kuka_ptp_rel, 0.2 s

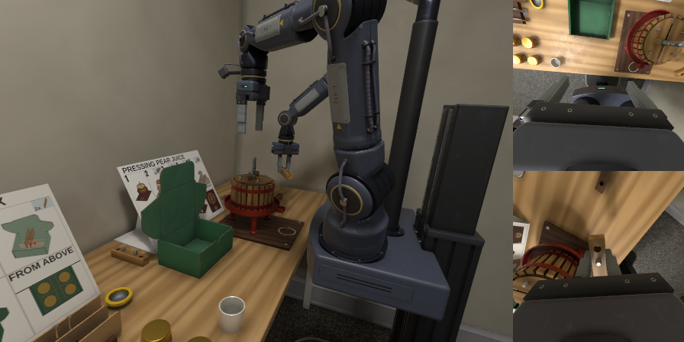R joints -17 15 -35 115 -15 48 48, 376 -322 207, 0 -1 -100, -82 -57 0, 25. L joints -23 11 14 92 -19 89 39, 365 94 417, 0 0 -100, 0 -100 0, 110. Torso joints 533. Base. Camera 70 792 482, 35 -90 -24, -93 -38 6

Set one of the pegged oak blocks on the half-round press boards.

R: PTP_REL {A1 -8.87, A2 -1.26, A3 0.53, A4 -0.55, A5 -0.58, A6 4.74, A7 18.84}
R: GRIP(0.2)
